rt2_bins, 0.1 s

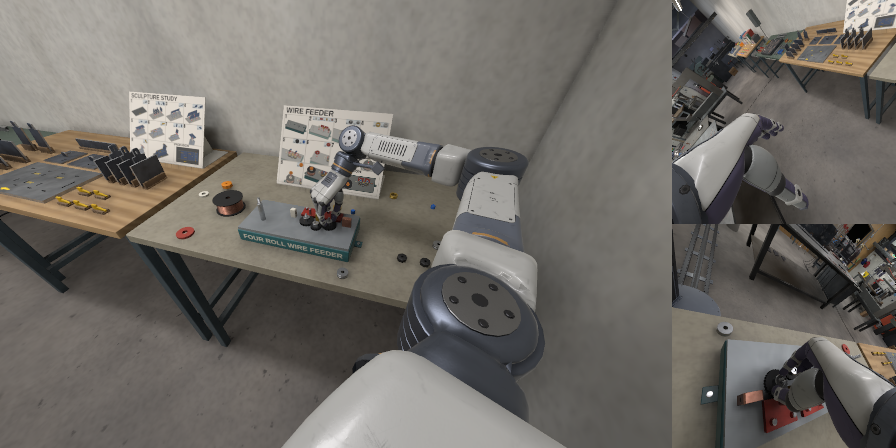R 432 -501 74, 1 -1 -100, 26 96 0, 8, tips 15 31 124, 15 63 126, 7 45 63, -10 42 56, -22 42 51. L 515 366 574, 0 0 -100, -100 0 0, 96, tips 15 12 123, 21 -106 124, 4 -106 125, -13 -107 122, -28 -104 102. Base. Head -55 40. Camera 100 -69 508, 45 -63 -64, -81 -58 0

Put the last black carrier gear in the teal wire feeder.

0 128 128 128 128 128 128 218 128 126 128 128 130 128 128 128 128 128 128 128 128 128 128 128 128 128 128 128 128 0 128 128 128 128 128 128 128 128 128 128 128 128 128 128 128 128 128 128 128 128
